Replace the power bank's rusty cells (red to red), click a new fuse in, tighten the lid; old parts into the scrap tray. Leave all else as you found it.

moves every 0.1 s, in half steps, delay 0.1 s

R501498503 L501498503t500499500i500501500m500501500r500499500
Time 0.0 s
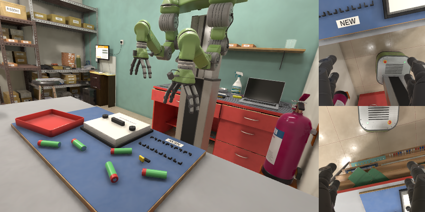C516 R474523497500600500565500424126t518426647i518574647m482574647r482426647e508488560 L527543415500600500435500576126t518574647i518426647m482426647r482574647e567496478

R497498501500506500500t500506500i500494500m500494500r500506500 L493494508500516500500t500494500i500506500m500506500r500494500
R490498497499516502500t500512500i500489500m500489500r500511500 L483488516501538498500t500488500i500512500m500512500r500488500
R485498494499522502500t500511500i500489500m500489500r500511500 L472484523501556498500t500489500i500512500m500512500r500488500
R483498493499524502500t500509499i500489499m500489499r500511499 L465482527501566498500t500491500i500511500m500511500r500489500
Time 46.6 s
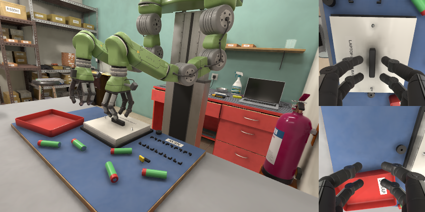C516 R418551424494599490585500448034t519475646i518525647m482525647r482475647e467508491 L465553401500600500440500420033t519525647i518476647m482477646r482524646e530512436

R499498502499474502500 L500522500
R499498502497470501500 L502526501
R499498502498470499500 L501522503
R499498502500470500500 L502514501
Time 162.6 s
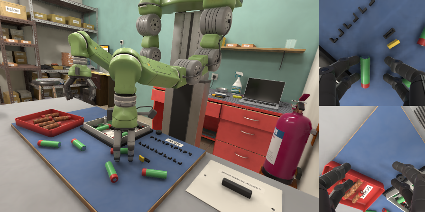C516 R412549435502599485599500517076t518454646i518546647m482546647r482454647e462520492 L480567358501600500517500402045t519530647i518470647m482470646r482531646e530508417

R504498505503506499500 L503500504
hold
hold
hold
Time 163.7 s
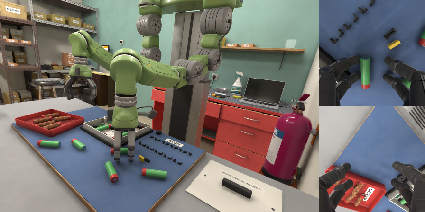C516 R413549436502599488600500510076t518454646i518546647m482546647r482454647e462519492 L480568358500600500517500402045t519530647i518470647m482470647r482531646e530508417

R504498502502506501500 Lt500495500i500505500m500506500r500496500
R506498506506518501500 Lt500489500i500511500m500511500r500490500
R507498508511528501500e505484498 Lt500488500i500512500m500512500r500489500e498502499
R507498508512530499500 L502500501500498500500t500488500i500512500m500513500r500489501
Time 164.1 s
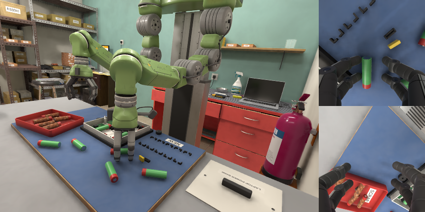C516 R413549436500600491600500501076t518454646i518546647m482546647r482454647e463519492 L480568358500600500517500402032t519523647i518476647m482475647r482525646e530508417

R507498508512528499500 Lt500489500i500512500m500513500r500489501
R508498507510526499500 Lt500495500i500505500m500506500r500490500
R504498505507518499500 Lt500500499i500500499m500507499r500494499
R503500504503508499500 Lt500495498i500507497m500507497r500496498
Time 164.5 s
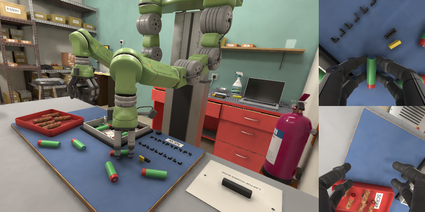C516 R415549438500600499598500481076t518454646i518546647m482546647r482454647e463515491 L480567358500600500518500402015t519515648i518484648m482483648r482515648e530508417

Lt500490496i500515494m500514494r500489495
Lt500485494i500521491m500521490r500482491
L503498499t500484494i500522491m500521491r500480491
L502494501
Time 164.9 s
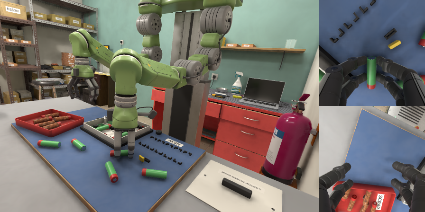C516 R415549438500600500598500479076t518454646i518546647m482546647r482454647e463515491 L480568358500600500518500402013t519514647i518485646m482485647r482514647e530508417

R502498501 L502488501t500485494
L501482503
L501474503
L502466501
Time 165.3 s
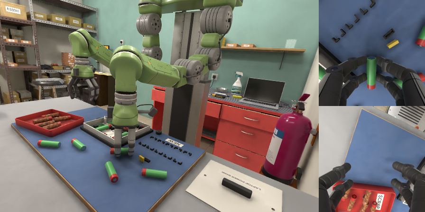C516 R415549438500600500598500479076t518454646i518546647m482546647r482454647e463515491 L480565358500600500518500402012t519513647i518485647m482485646r482514646e530508417

L502468501
L502482501
L502494501
hold
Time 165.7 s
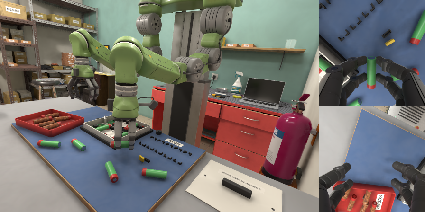C516 R415549438500600500598500479076t518454646i518546647m482546647r482454647e463515491 L480560358500600500518500402012t519513647i518485647m482485646r482514646e530506417

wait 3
L499500502
hold
L502500501
hold
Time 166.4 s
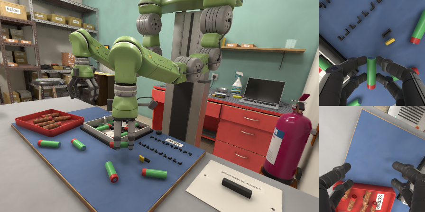C516 R415549438500600500598500479076t518454646i518546647m482546647r482454647e463515491 L480561358500600500518500402012t519513647i518485647m482485646r482514646e530506416

hold
L494478515499492502500
L485460533499482506500
L469466558497466510500
L458484582497452510500
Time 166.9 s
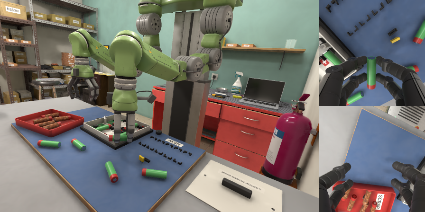C516 R415549438500600500598500479076t518454646i518546647m482546647r482454647e463515491 L477556362497600499527500404012t519513647i518485647m482485646r482514646e531505419

L449494595496446512500
L448496597493444512500
L450500593494444511500
L454504585493450508500
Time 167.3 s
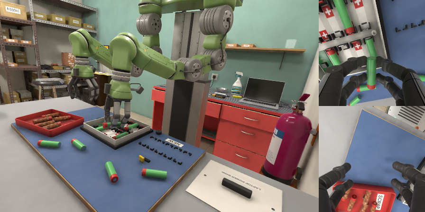C516 R415549438500600500598500479076t518454646i518546647m482546647r482454647e463515491 L466554382491599492563499422012t519513647i518485647m482485646r482514646e533506431

L468516560494464506500
L483526536497478505500
L494520515
hold
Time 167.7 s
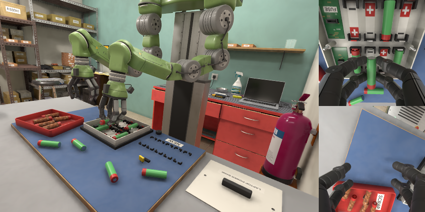C516 R415549438500600500598500479076t518454646i518546647m482546647r482454647e463515491 L460558393490598486580500439012t519513647i518485647m482485646r482514646e534508438

hold
hold
L498510499499500502500
L496522498496500503500
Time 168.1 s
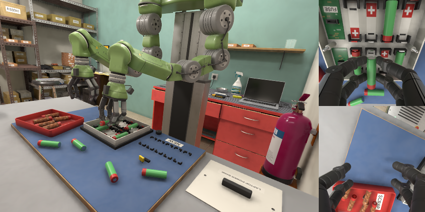C516 R415549438500600500598500479076t518454646i518546647m482546647r482454647e463515491 L460559393489598486580500439012t519513647i518485647m482485646r482514646e534509438

L498524499
L500518500
L502512501
R502498501 L504506502
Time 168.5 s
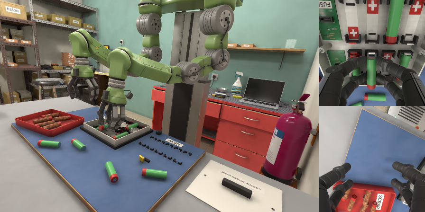C516 R415549438500600500598500479076t518454646i518546647m482546647r482454647e463515491 L459563393489598485580500439012t519513647i518485647m482485646r482514646e534510438

hold
hold
L504504505t500488495i500516494m500515495r500486495
L506502506t500496498i500506498m500505498r500495498
L506496506504500497500t500501500i500499500m500499500r500501500
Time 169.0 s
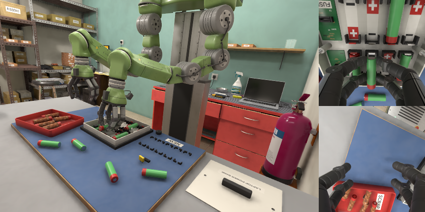C516 R415549438500600500598500479076t518454646i518546647m482546647r482454647e463515491 L459564393488598485580500440012t519513647i518485646m482485646r482514646e534511438

L504488502508500493500t500501500i500499500r500501500
L491476486519500485500t500502500i500498500m500499500r500502500
L481470476527500480500t500502500i500498500m500498500r500502500
L484478483518500487500t500507500i500495500m500495500r500505500
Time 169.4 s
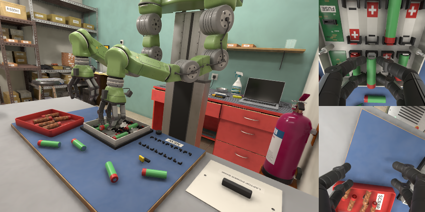C516 R415549438500600500598500479076t518454646i518546647m482546647r482454647e463515491 L459562393492599489580500440016t519515647i518483647m482483647r482516647e530507435

hold
Li500498500
L505496503t500501500
hold
